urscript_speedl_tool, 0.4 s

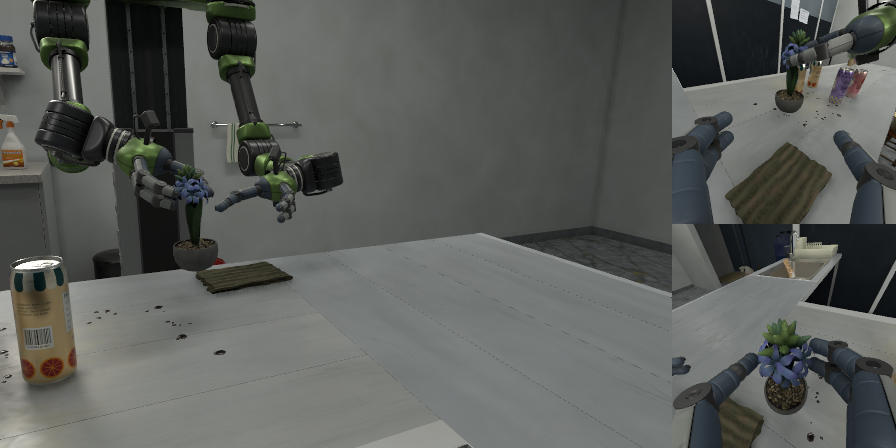R -232 131 768, 77 42 -48, -53 0 -85, 53, tips 0 -36 145, 12 36 146, -12 33 147. L -158 186 923, -31 24 -92, -95 0 32, 111, tips 0 65 146, 12 -63 147, -12 -63 147. Camera 324, 0 22 97, 100 -2 0

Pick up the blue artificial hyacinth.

speedl(in_tool([0.044, -0.127, -0.017, 0.31, -0.01, -0.15]), a=5) # right
rq_move(177) # right
set_thumb([0.000, 0.000, 0.000]) # right
set_index([0.000, 0.000, 0.000]) # right
set_middle([0.000, 0.000, 0.000]) # right
speedl(in_tool([0.000, 0.000, 0.000, 0.00, 0.00, 0.00]), a=5) # left
rq_move(29) # left
set_thumb([0.000, 0.000, 0.000]) # left
set_index([0.000, 0.000, 0.000]) # left
set_middle([0.000, 0.000, 0.000]) # left
